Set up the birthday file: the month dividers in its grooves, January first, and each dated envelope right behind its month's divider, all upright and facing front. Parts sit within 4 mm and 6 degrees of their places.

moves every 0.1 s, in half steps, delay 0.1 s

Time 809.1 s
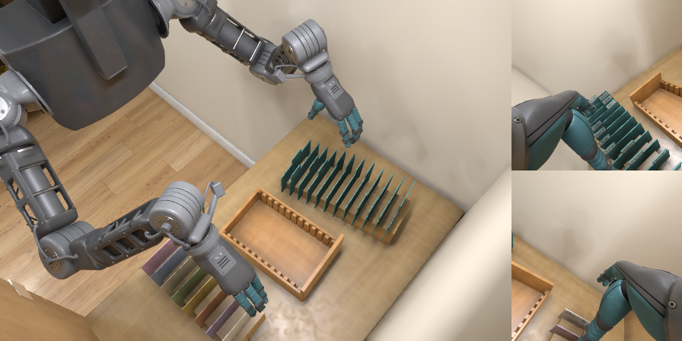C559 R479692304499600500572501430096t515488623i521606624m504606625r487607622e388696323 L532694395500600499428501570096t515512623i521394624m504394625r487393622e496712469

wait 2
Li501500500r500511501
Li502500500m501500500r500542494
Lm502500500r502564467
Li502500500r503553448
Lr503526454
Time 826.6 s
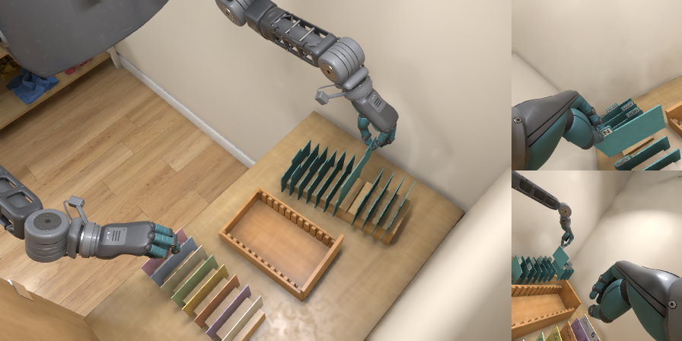C559 R443688321550587501587450501009t515534624i524559625m506559626r490540566e328646371 L551694385506600497419507558000t515460624i523447626m507447625r490458557e475659474

L391490483504504499500
L390498481
L390502481502502498500
L390506481502502498500e440494511
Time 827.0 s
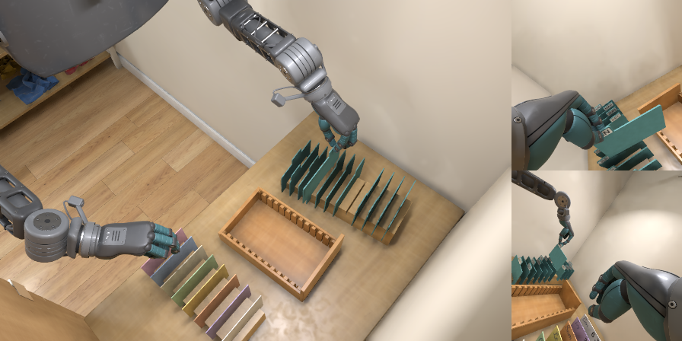C559 R443688321550587501587450501009t515534624i524559625m506559626r490540566e328646371 L528692381507600499420506560000t515460624i523447626m507447625r490458556e461659475

L389510483502504498500e468490522
L391514483502504498500e471488520
L391516483504502499500e476490514
L390518481504502499500e481492507
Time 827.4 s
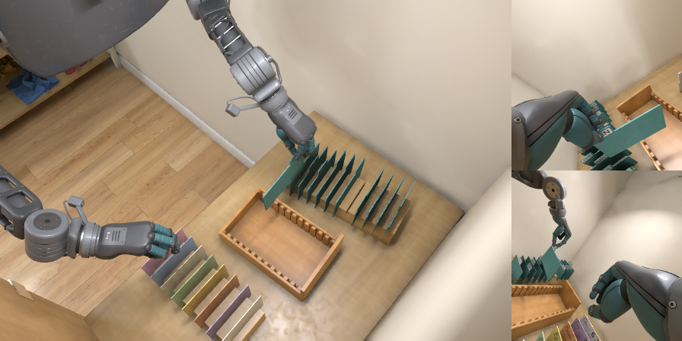C559 R443688321550587501587450501009t515534624i524559625m506559626r490540566e328646371 L506694378509600501421507562000t515460624i523447626m507447625r490458556e454657478

L399518485e477494505
L411518486e488498502
L431514489e502502500
L456512493e504502501
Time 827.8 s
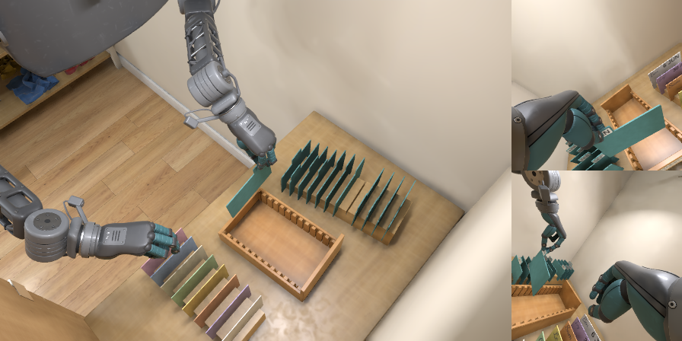C559 R443688321550587501587450501009t515534624i524559625m506559626r490540566e328646371 L485697374510600502422506562000t515460624i523448626m507447625r490458556e451656479

L476508496
hold
hold
hold
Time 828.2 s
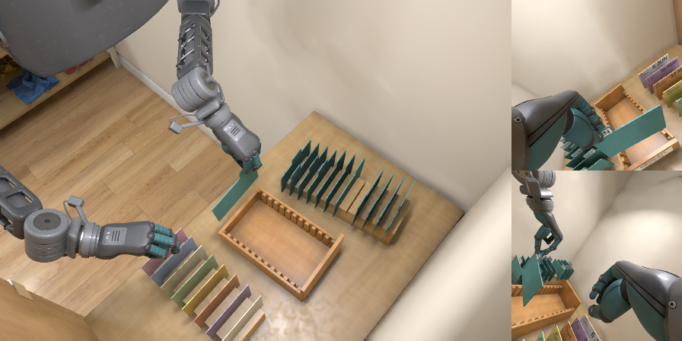C559 R443688321550587501587450501009t515534624i524559625m506559626r490540566e328646371 L481699374509600502422506562000t515460624i523447626m507447625r490458556e451656479

hold
hold
hold
hold
L502512502498498498500
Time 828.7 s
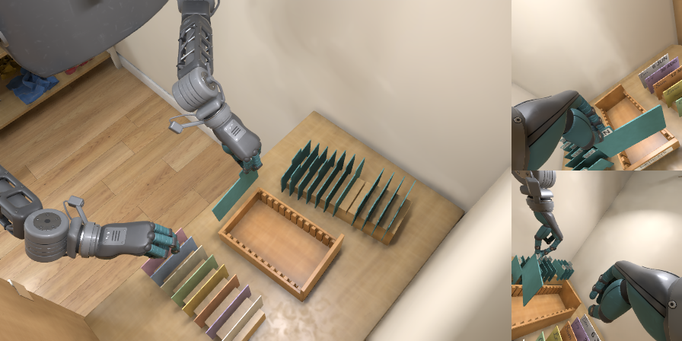C559 R443688321550587501587450501009t515534624i524559625m506559626r490540566e328646371 L481699374509600502422506562000t515460624i523447626m507447625r490458556e451657479

L505524505496496497500
L505528505496496497500
L504526503496496497500
L502540502498498498500
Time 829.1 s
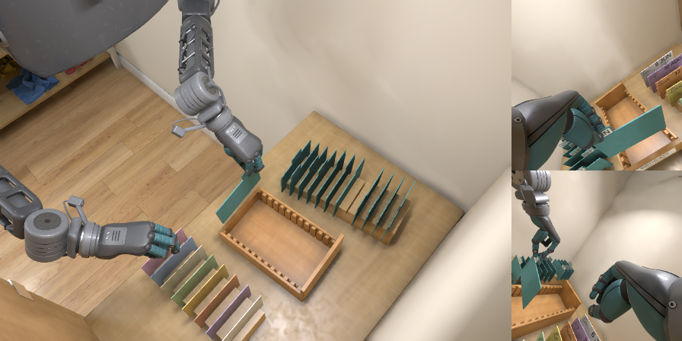C559 R443688321550587501587450501009t515534624i524559625m506559626r490540566e328646371 L482704374511599500421509560000t515460624i523447626m507447625r490458556e451656480

L500558500
L502566500
L500564498
L498550498
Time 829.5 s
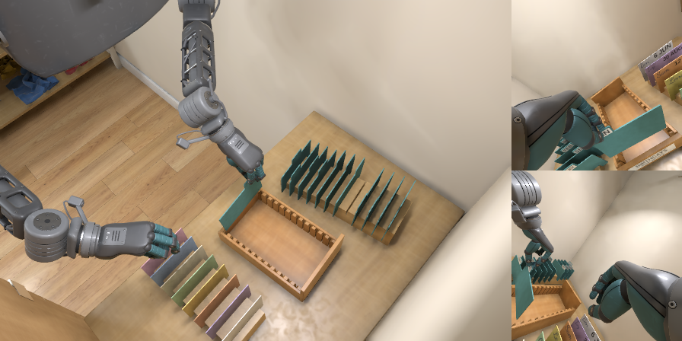C559 R443688321550587501587450501009t515534624i524559625m506559626r490540566e328646371 L482716375512599500421509560000t515460624i523447626m507447625r490458556e451656479

L499534496
L504530501495500503500
L509538507491500507500
L512544514491500509500e522496515
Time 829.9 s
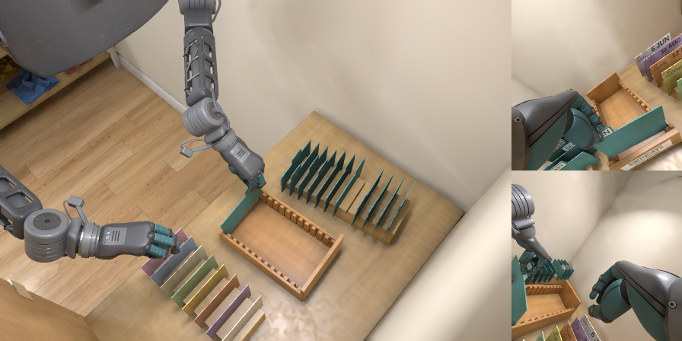C559 R443688321550587501587450501009t515534624i524559625m506559626r490540566e328646371 L483724375509600497420509560000t515460624i523448626m507447625r490458556e452657479

L510546514490500511500t502490497r499499500e524496514
L511540510493500507500e517498509
L505530507495500505500e508500503
L502518502e502502500
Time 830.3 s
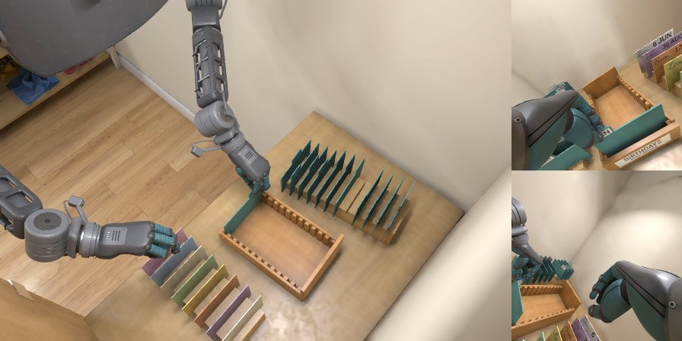C559 R443688321550587501587450501009t515534624i524559625m506559626r490540566e328646371 L484732377504600492420508559000t515460624i523448626m507447625r489457556e456656481

Le502502498
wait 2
Lt501495498i500502499m500501499
Lt500499500i500500501m500501500
Lt500502500i500498500m500498500
Lt500504500i500496500m500496500
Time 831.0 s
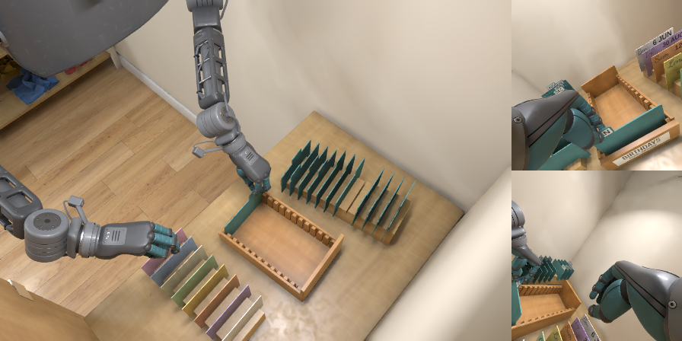C559 R443688321550587501587450501009t515534624i524559625m506559626r490540566e328646371 L484733377503600492420508559000t515462624i524447626m507446625r489457556e456656481

Lm500496500
hold
Li500496500m500498500r500501502
Lm500499500r501502506
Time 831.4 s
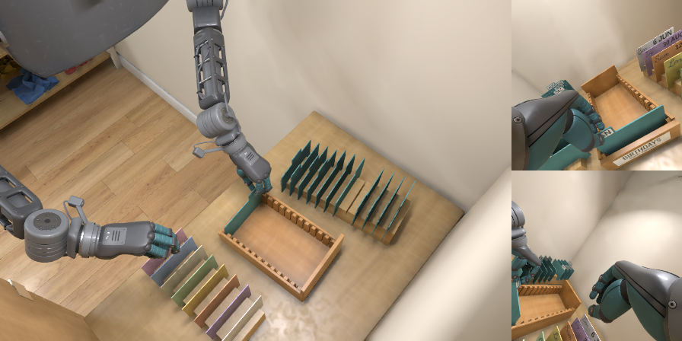C559 R443688321550587501587450501009t515534624i524559625m506559626r490540566e328646371 L484733377504600492420508559007t515465624i524443626m507442625r489457556e456656481

Lr501503507
L498498500r501502506
L498488500r500501504
L500470500r500500503
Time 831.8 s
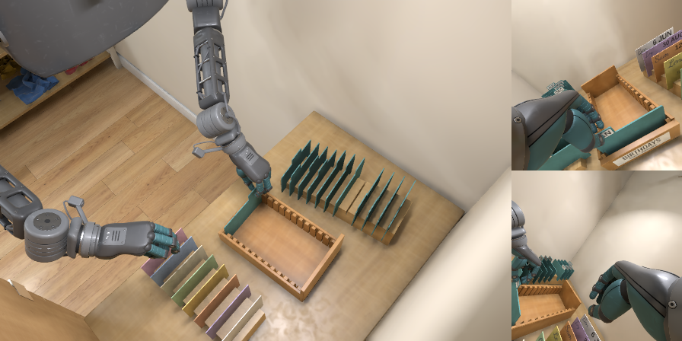C559 R443688321550587501587450501009t515534624i524559625m506559626r490540566e328646371 L484732377504600492420508559009t515465624i524441626m507442625r490460564e456656481

L500452500
L500440500
L500450500
L500474502
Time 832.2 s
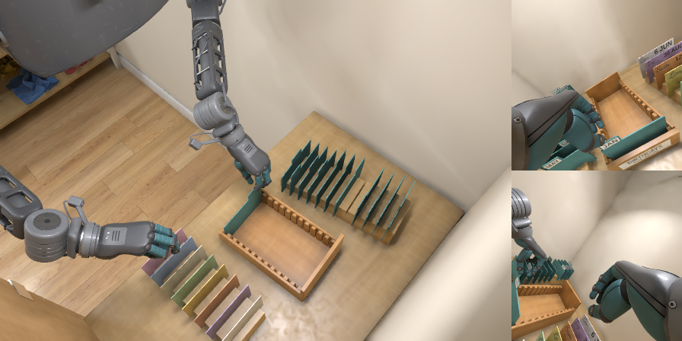C559 R443688321550587501587450501009t515534624i524559625m506559626r490540566e328646371 L484722377504600492420508559009t515465624i524441626m507442625r490460566e455655484

hold
L500500500
hold
L504500501
L521506505502500500500
L552512514506500501500e514502500
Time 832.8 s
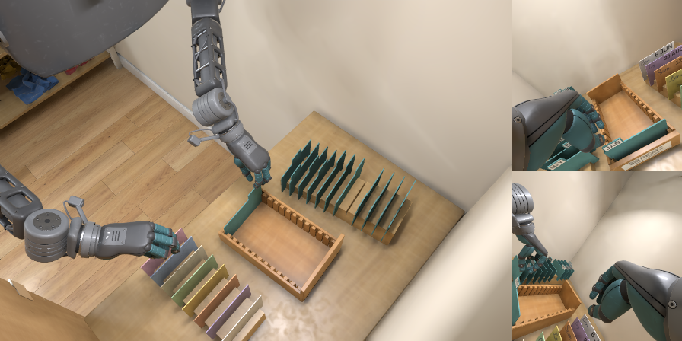C559 R443688321550587501587450501009t515534624i524559625m506559626r490540566e328646371 L484721377504600492420508559009t515465624i524441626m507442625r490460566e456655484

L589516526508500501500e518500501
L614514536508498501500e520500503
L633508542e526500504
L637498545502498500500e526500504
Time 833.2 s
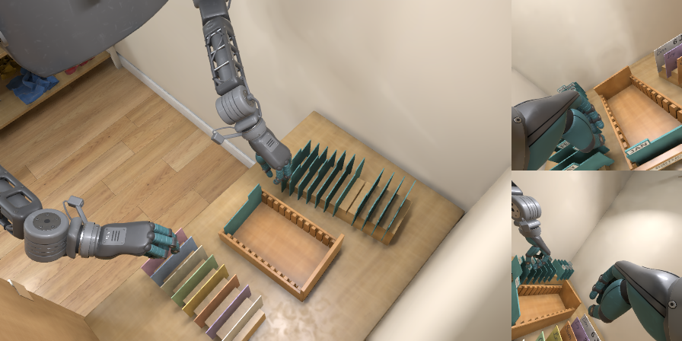C559 R443688321550587501587450501009t515534624i524559625m506559626r490540566e328646371 L504724383503600497419504559009t515465624i524441626m507442625r490460566e461655484

L629488544500498498500e524500504
L605484538498498498500e518500503
L573486527498498498500e510500502
L536492514498498498500
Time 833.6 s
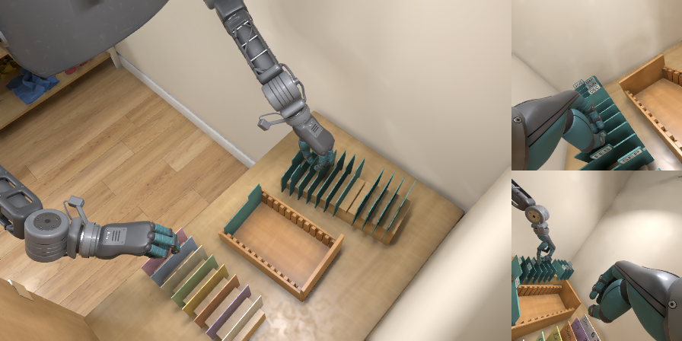C559 R443688321550586501586450501009t515534624i524559625m506559626r490540566e328646371 L528721392504600497419505558009t515465624i524441626m507442625r490460566e465655485

L512498504
hold
hold
hold
hold
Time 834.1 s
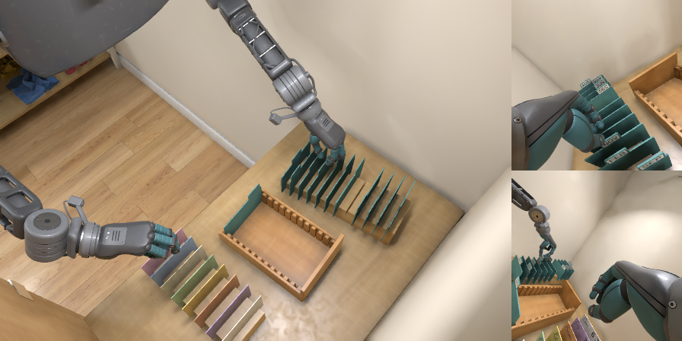C559 R443688321550587501587450501009t515534624i524559625m506559626r490540566e328646371 L531721393505600496418506557009t515465624i524441626m507442625r490460566e465655485

hold
L498500500
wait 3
L498522500
L498544498
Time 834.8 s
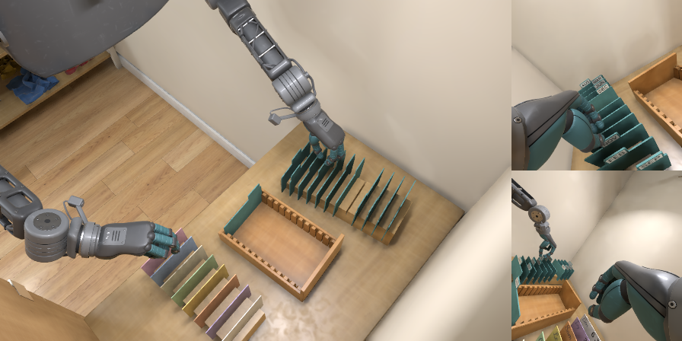C559 R443688321550587501587450501009t515534624i524559625m506559626r490540566e328646371 L531722393505600496418506557009t515465624i524441626m507442625r490460566e464655485

L498546498
L500530498t500496500i500506499m500504500
L500516502
L500508502t500496500i500506500m500504500
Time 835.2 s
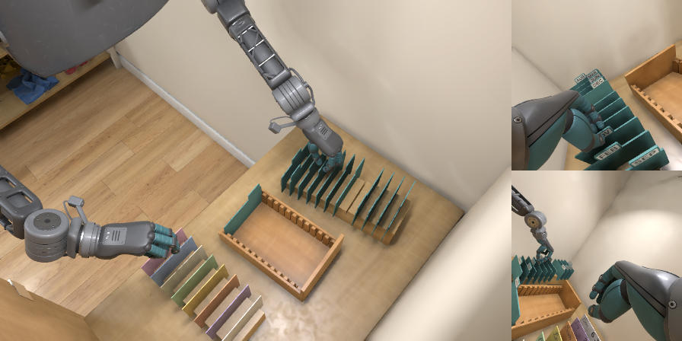C559 R443688321550587501587450501009t515534624i524559625m506559626r490540566e328646371 L531729392505600496418506558003t515463624i524445625m507444625r490460566e464656482

Lt500496500i500504500m500505500
Lt500501500i500502500m499500500
L500500500t501496498i499501499m499501499
Lt501491496i499502498m499502498r500500497
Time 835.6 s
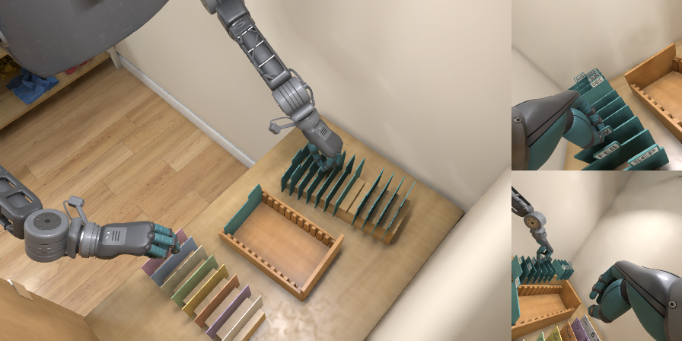C559 R443688321550587501587450501009t515534624i524559625m506559626r490540566e328646371 L531730393505600496418506557001t515462624i524447625m506446625r490460566e464656482

Lt501488496i499503498m500504498
Lt501491497i499504498r500500497
L500496500r500500497
L500476500r500500497
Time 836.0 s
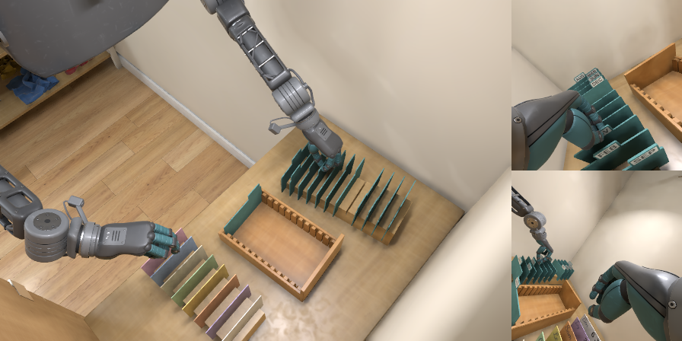C559 R443688321550587501587450501009t515534624i524559625m506559626r490540566e328646371 L531730393505600496418506557000t515460623i524446625m506446625r490460562e464656482

L500450500m499505498
L500422500r500500497
L498402498
L498392490500502502500e517490519
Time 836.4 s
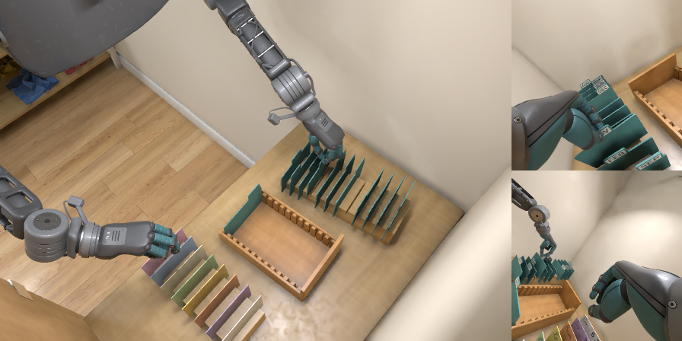C559 R443688321550587501587450501009t515534624i524559625m506559626r490540566e328646371 L530715392505600496418506557000t515460623i523446625m506447625r490460559e464654486

L493392477498502502500m500504498r500499498e524496504
L489402450495502503500
L483420427495504503500
L480448406495504503500r500499499
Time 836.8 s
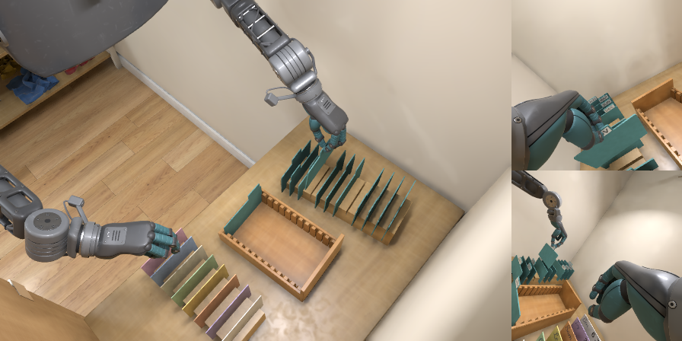C559 R443688321550587501587450501009t515534624i524559625m506559626r490540566e328646371 L528695383503600494419506559000t515460623i523446625m506447625r490459557e469656482

L477472395495504503500
L475496387495504505500
L477510387493504505500t500492498r499499499e514522409
L476522389493504503500e534512422
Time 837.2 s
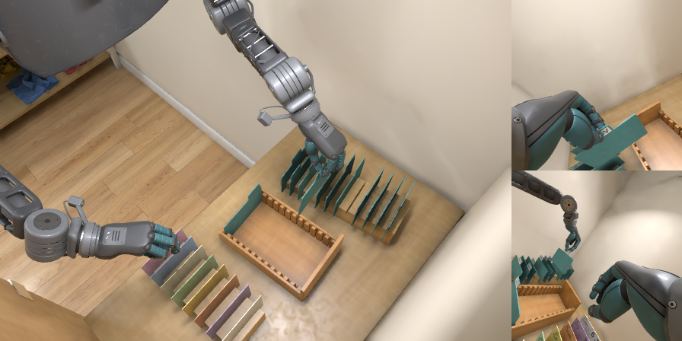C559 R443688321550587501587450501009t515534624i524559625m506559626r490540566e328646371 L524693360500599490421506561000t515460623i523446625m506447625r490458556e472662463

L477530395495504503500e549504433
L482532408496502501500e545500440
L483532425e536496449
L488526448e530496464
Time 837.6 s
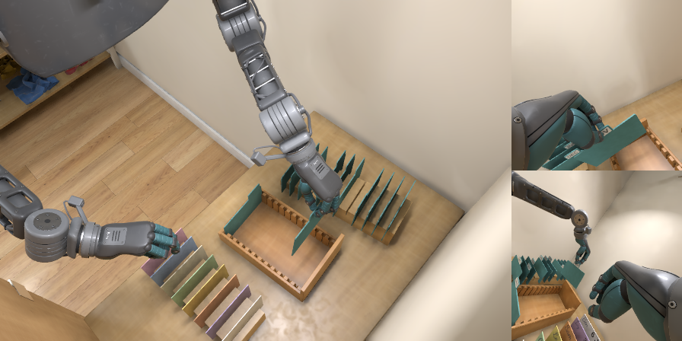C559 R443688321550587501587450501009t515534624i524559625m506559626r490540566e328646371 L519699341498599487422506562000t515460624i523446625m506447625r489457555e481663450

L495518469e521496479
L498508488e511498492
hold
L500500500
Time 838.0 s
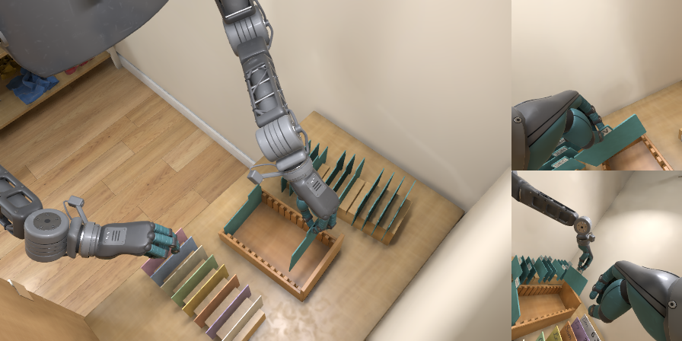C559 R443688321550587501587450501009t515534624i524559625m506559626r490540566e328646371 L518702336498599487422506562000t515460624i523446625m506447625r489457555e484662447

hold
hold
hold
hold
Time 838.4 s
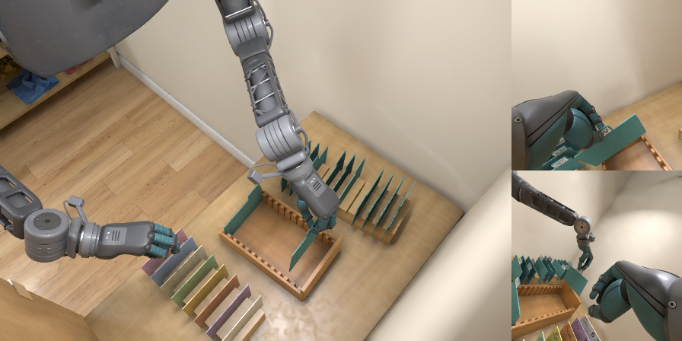C559 R443688321550587501587450501009t515534624i524559625m506559626r490540566e328646371 L518702336498599487422506562000t515460624i523446625m506447625r489457555e484662447

hold
L500516500502504498500
L500534498502506498500
L502552498
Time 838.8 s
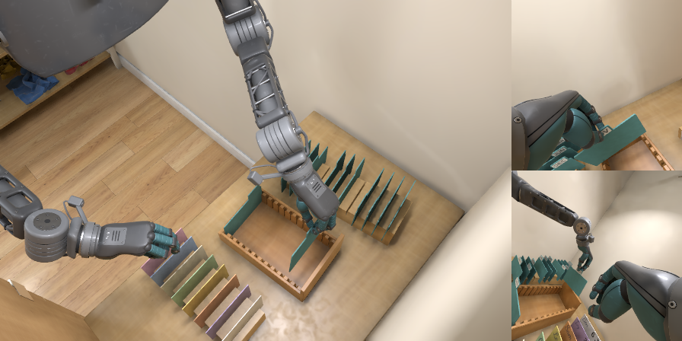C559 R443688321550587501587450501009t515534624i524559625m506559626r490540566e328646371 L518705336498599488423506563000t515460624i523446625m506447625r489457555e484662447

L500562498
L500568500e502500498
L500566500e520494499
L506548503e522494499
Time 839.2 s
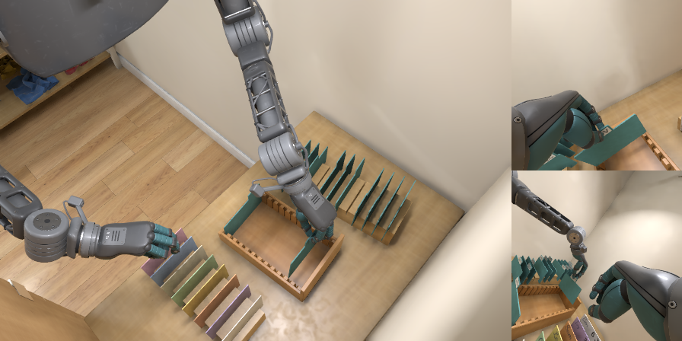C559 R443688321550587501587450501009t515534624i524559625m506559626r490540566e328646371 L518718336498599488423506564000t515460624i523446625m506447625r489457555e485662447

L504534503500500498500
L498530498505500497500
L491532491507500493500e505498479
L490536486511500492500e513496470
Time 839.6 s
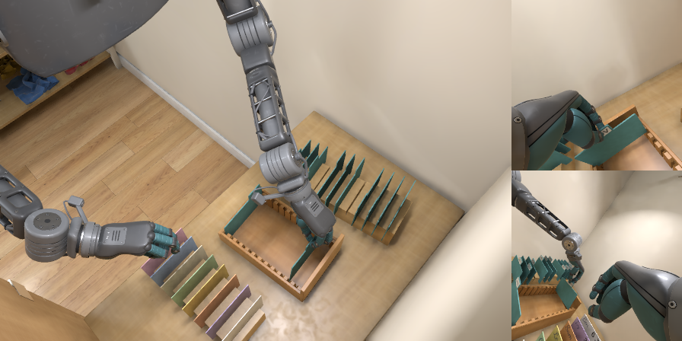C559 R443688321550587501587450501009t515534624i524559625m506559626r490540566e328646371 L518726336501600491424506564000t515460624i523446625m506447625r489457555e486661444

L492540489511500492500e507496465
L494536489509500495500
L495526493505500497500
L498514498502500498500
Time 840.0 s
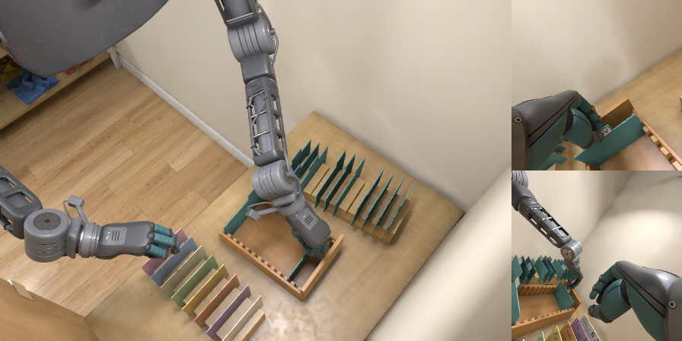C559 R443688321550587501587450501009t515534624i524559625m506559626r490540566e328646371 L517733334505600497424505565000t515460624i523446625m506447625r489457555e486661438

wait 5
L502500500
hold
hold
Lt500496499i500502500m500502499
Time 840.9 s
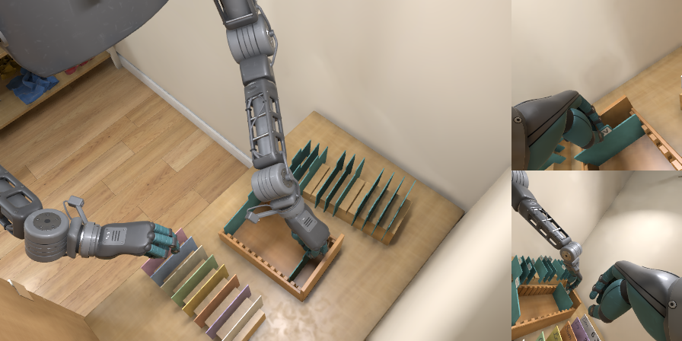C559 R443688321550587501587450501009t515534624i524559625m506559626r490540566e328646371 L517734334505600498424505565000t515460624i523446625m506447625r489457555e486661438

L502498500t500499500i500499500m500501500
Lt500502500i500498500m500498500
Lt500503500i500497500m500497500
Li500497500
Li500499500m500498500
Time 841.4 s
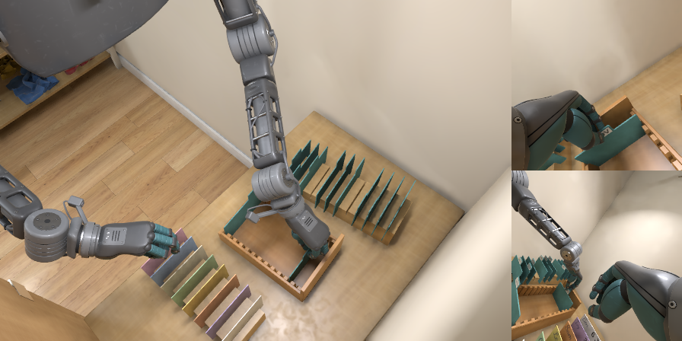C559 R443688321550587501587450501009t515534624i524559625m506559626r490540566e328646371 L517733334505600498424505565004t515463624i524444625m506444625r489457555e486661438

Li500499500m500498500r500501502
Lt500501500i500499500m500498500r500501505
hold
Li500499500r501501505
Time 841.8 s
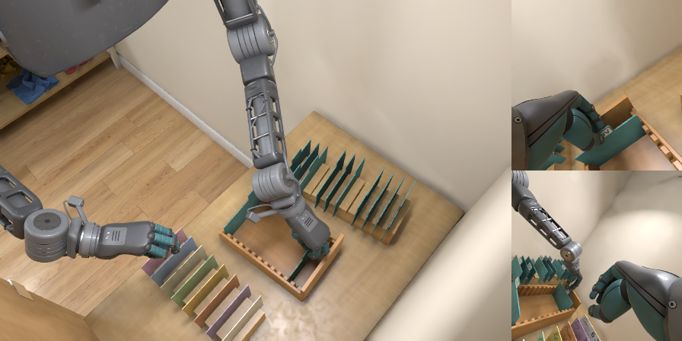C559 R443688321550587501587450501009t515534624i524559625m506559626r490540566e328646371 L517733334505600498424505565007t515464624i524442625m506442625r489458559e486661438

L500488500t500501500r501501505
L498470500r501501505
L500452500r500501504
L500440502
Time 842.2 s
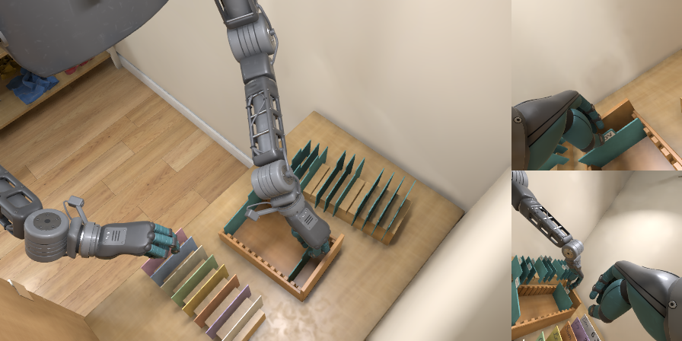C559 R443688321550587501587450501009t515534624i524559625m506559626r490540566e328646371 L517728334505600497424506565008t515465624i524442625m506442625r490460565e487661440

L500450502
L498474500
hold
hold
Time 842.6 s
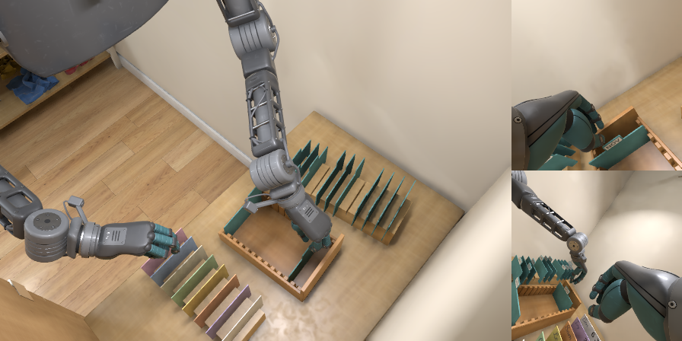C559 R443688321550587501587450501009t515534624i524559625m506559626r490540566e328646371 L517721334505600498424505565008t515465624i524442625m506442625r490460566e487661441

hold
L500500502
L499502508500500502500
L499508520499498504500
L499512536499498508500e483506534
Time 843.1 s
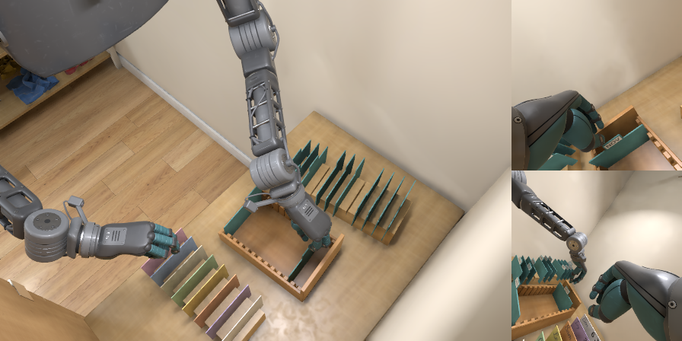C559 R443688321550587501587450501009t515534624i524559625m506559626r490540566e328646371 L517722336504600497423505564008t515465624i524442625m506442625r490460566e487661443

L498516554497498508500e468510550
L500518569497496508500e460508563
L504518583497494508500e457504572
L510514595497494506500e453500580
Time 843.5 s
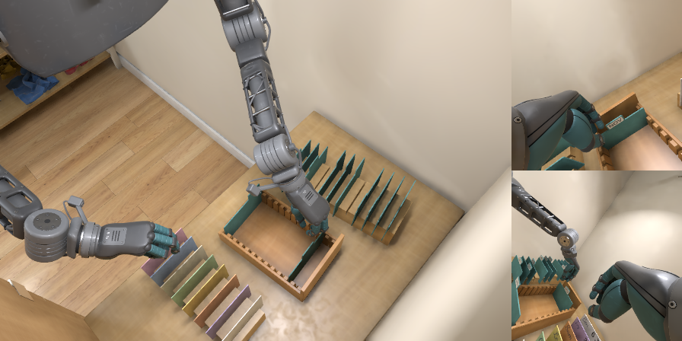C559 R443688321550587501587450501009t515534624i524559625m506559626r490540566e328646371 L517725349498600495422502562008t515465624i524442625m506442625r490460566e480662455

L512512607497494504500e451494586
L517506612498494502500e448488587
L521500614500494498500e451480586
L521494612501496494500e453476580
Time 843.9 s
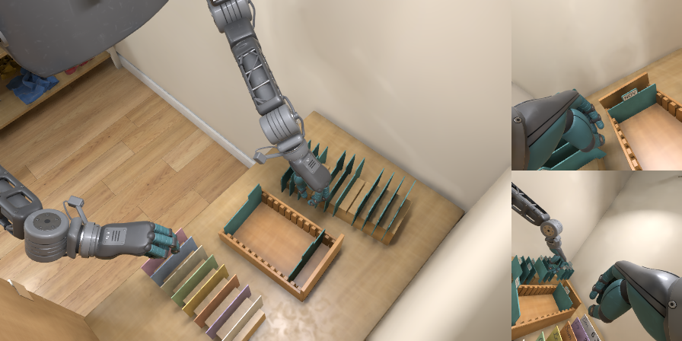C559 R443688321550587501587450501009t515534624i524559625m506559626r490540566e328646371 L520726372498600494419502559008t515465624i524442625m506442625r490460566e470660473

L521488604501498492500e459472573
L518486592503498492500e464472561
L515484575503498492500e472474548
L512488556503500494500e478480537
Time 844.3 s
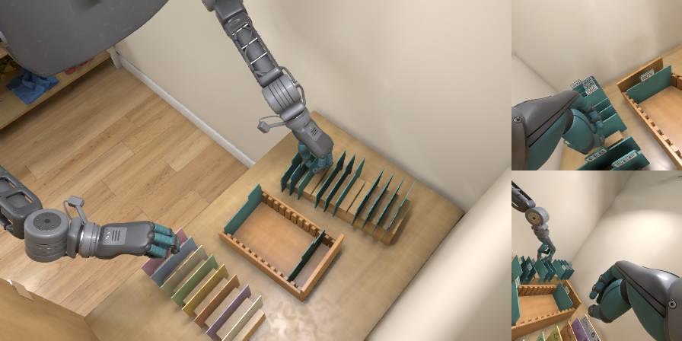C559 R443688321550587501587450501009t515534624i524559625m506559626r490540566e328646371 L524723392503600495418505558008t515465624i524442625m506442625r490460566e462654486

L507492535503500496500
L504496517
L501498504
hold
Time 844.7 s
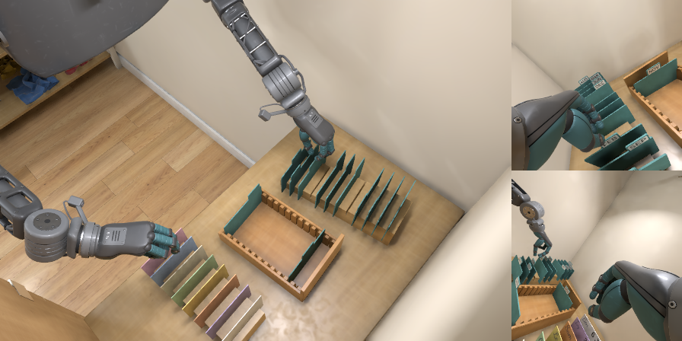C559 R443688321550587501587450501009t515534624i524559625m506559626r490540566e328646371 L525722397505600496419506558008t515465624i524442625m506442625r490460566e460652489

hold
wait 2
L500510500
L500522498
L500534498
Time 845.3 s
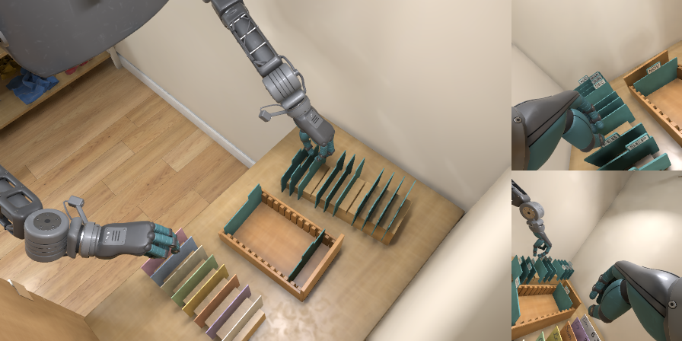C559 R443688321550587501587450501009t515534624i524559625m506559626r490540566e328646371 L525724397505600497419506558008t515465624i524442625m506442625r490460566e460653488

L500540498
L500532500
L502518500t500495500i500504500m500504500
L502508500
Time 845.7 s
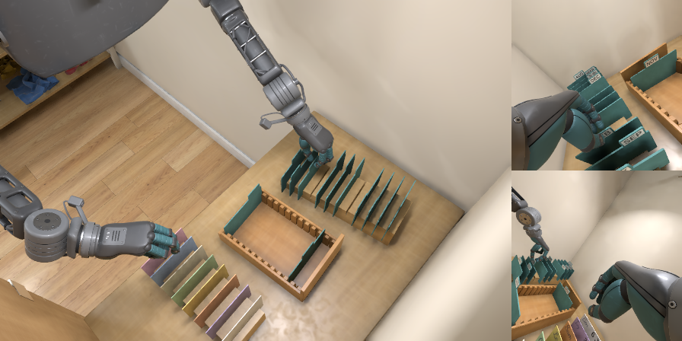C559 R443688321550587501587450501009t515534624i524559625m506559626r490540566e328646371 L525730396505600497419506558007t515465624i524442625m506442625r490460566e460654486

Lt500495500m500504500
L500502500t500495500i500504500m500504500
L500502500t501500500i500504500m500504500
Lt500498499i499500500m501500500
